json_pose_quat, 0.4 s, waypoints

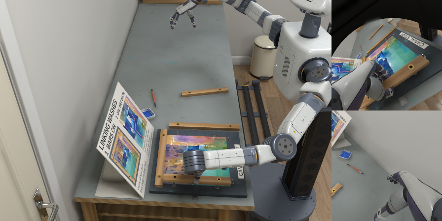R 519 -421 1140, 0 0 -100, 100 0 0, 96, tips 15 -12 123, 21 106 124, 4 106 125, -13 107 122, -28 104 102. L 581 400 888, 0 -1 -100, 20 98 -1, 25, tips 15 -25 124, 21 -65 125, 3 -65 125, -13 -65 122, -28 -62 109. Base. Camera 788 1311 1934, -8 -79 -61, -99 10 -1
{"right": {"position": [0.519, -0.421, 1.140], "rotation": [0.000, -0.707, -0.707, 0.000], "gripper": 0.096, "thumb": [0.015, -0.012, 0.123], "index": [0.021, 0.106, 0.124], "middle": [0.004, 0.106, 0.125], "ring": [-0.013, 0.107, 0.122], "little": [-0.028, 0.104, 0.102]}, "left": {"position": [0.581, 0.400, 0.888], "rotation": [0.002, 0.102, 0.995, -0.004], "gripper": 0.025, "thumb": [0.015, -0.025, 0.124], "index": [0.021, -0.065, 0.125], "middle": [0.003, -0.065, 0.125], "ring": [-0.013, -0.065, 0.122], "little": [-0.028, -0.062, 0.109]}, "base": [0.000, 0.000, 0.000]}

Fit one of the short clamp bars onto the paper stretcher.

{"right": {"position": [0.519, -0.422, 1.140]}, "left": {"position": [0.582, 0.403, 0.880], "rotation": [0.003, 0.103, 0.995, 0.001], "gripper": 0.011, "thumb": [0.015, -0.039, 0.121], "index": [0.020, -0.057, 0.123], "middle": [0.003, -0.062, 0.125], "ring": [-0.013, -0.063, 0.121], "little": [-0.027, -0.062, 0.109]}}
